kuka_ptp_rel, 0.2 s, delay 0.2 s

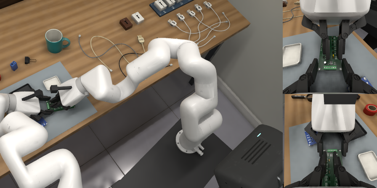R joints -12 35 53 117 50 -2 -87, 586 34 53, 36 64 -68, 87 -49 0, 16. L joints 19 56 -21 69 66 97 -133, 613 66 25, -41 -74 -53, -87 49 0, 59. Camera 86 373 1309, 19 -45 -87, -72 -67 19

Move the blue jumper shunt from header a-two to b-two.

R: PTP_REL {A1 0.14, A2 -0.09, A3 -1.59, A4 -0.41, A5 -0.87, A6 1.47, A7 0.43}
R: GRIP(8.0)
L: GRIP(48.0)
